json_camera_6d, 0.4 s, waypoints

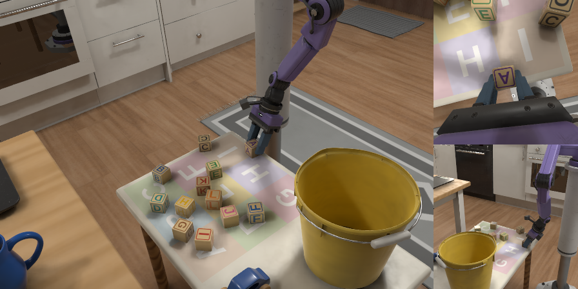R 119 6 1242, -29 87 40, -51 -49 70, 39. Camera 797, -8 -79 -61
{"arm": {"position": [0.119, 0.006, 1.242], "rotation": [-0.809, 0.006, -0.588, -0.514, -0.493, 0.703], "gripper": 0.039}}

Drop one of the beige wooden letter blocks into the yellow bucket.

{"arm": {"position": [0.120, -0.008, 1.215], "rotation": [-0.761, -0.053, -0.646, -0.565, -0.435, 0.701], "gripper": 0.028}}
